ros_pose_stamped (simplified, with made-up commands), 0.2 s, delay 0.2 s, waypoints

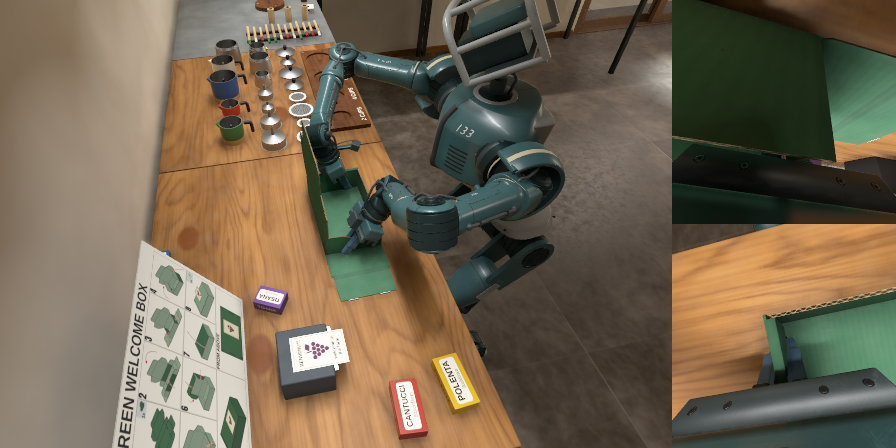R 362 -138 799, -39 -2 -92, -3 100 0, 9. L 417 108 799, 55 3 -83, -3 100 2, 7. Base. Camera 574 838 1685, -12 -67 -73, -98 20 -2
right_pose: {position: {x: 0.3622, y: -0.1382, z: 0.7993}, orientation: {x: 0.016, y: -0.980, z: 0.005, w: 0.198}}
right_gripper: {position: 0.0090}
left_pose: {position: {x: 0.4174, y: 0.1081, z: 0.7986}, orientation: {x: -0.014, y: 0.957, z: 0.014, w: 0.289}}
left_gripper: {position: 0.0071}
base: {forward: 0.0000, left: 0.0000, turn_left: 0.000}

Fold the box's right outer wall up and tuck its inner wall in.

right_pose: {position: {x: 0.3607, y: -0.1377, z: 0.8005}, orientation: {x: 0.020, y: -0.975, z: 0.006, w: 0.222}}
right_gripper: {position: 0.0045}
left_pose: {position: {x: 0.4136, y: 0.1140, z: 0.8036}, orientation: {x: -0.013, y: 0.979, z: 0.015, w: 0.201}}
left_gripper: {position: 0.0561}
base: {forward: -0.0002, left: 0.0001, turn_left: 0.000}
